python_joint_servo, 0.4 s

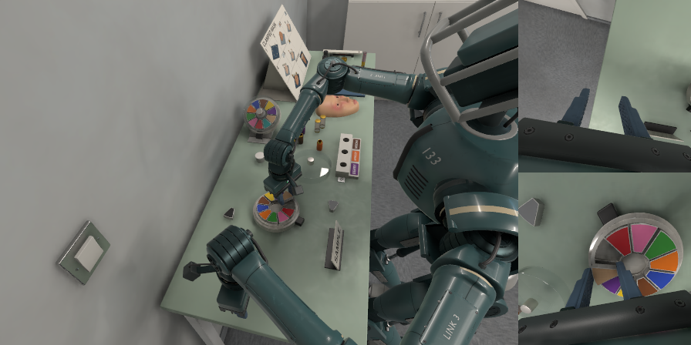R joints 96 10 -106 85 -81 82 107, 446 -9 849, -6 -10 -99, 55 83 -12, 37. L joints 100 67 -88 98 -85 100 -148, 450 368 971, 0 0 -100, 0 -100 0, 47. Torso joints 326. Base. Camera 305 584 1620, 24 -64 -73, -96 -26 -9
right.servo_j([1.679, 0.168, -1.853, 1.484, -1.406, 1.431, 1.861])
right.gripper.move(0.037)
left.servo_j([1.738, 1.163, -1.539, 1.706, -1.480, 1.750, -2.589])
left.gripper.move(0.047)
torso.move(0.326)
base.move(0.000, 0.000, 0.000)

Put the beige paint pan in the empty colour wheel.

right.servo_j([1.669, 0.177, -1.855, 1.497, -1.427, 1.400, 1.859])
right.gripper.move(0.031)
